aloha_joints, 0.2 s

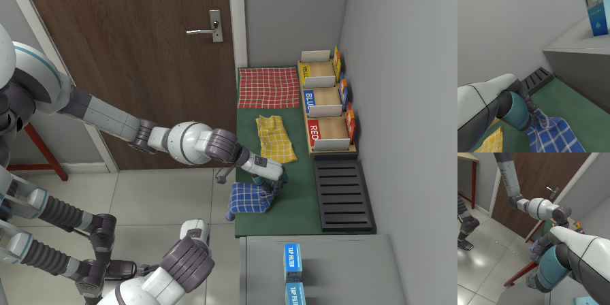R joints 78 59 -40 112 103 -83 -45, 613 -240 191, 1 0 -100, 0 100 0, 36, tips 21 30 153, 30 86 154, 6 86 155. L joints 59 13 -30 103 5 -79 27, 822 43 53, 21 -1 -98, -97 10 -21, 0, tips 17 -45 154, 26 -61 154, 6 -60 154. Torso joints 424. Base. Camera 781 -649 1125, -8 62 -78, 100 3 -8
[1.034, 0.230, -0.517, 1.796, 0.091, -1.371, 0.474, 0.00, 0.017, -0.045, 0.154, 0.026, -0.061, 0.154, 0.006, -0.060, 0.154, 1.362, 1.027, -0.701, 1.950, 1.793, -1.456, -0.788, 0.30, 0.021, 0.030, 0.153, 0.030, 0.086, 0.154, 0.006, 0.086, 0.155, 0.424, 0.000, 0.000, 0.000]

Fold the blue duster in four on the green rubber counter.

[1.036, 0.230, -0.517, 1.793, 0.091, -1.370, 0.474, 0.00, 0.024, -0.074, 0.143, 0.029, -0.045, 0.147, 0.007, -0.053, 0.150, 1.362, 1.027, -0.701, 1.950, 1.793, -1.456, -0.788, 0.30, 0.021, 0.030, 0.153, 0.030, 0.086, 0.154, 0.006, 0.086, 0.155, 0.424, 0.000, 0.000, 0.000]
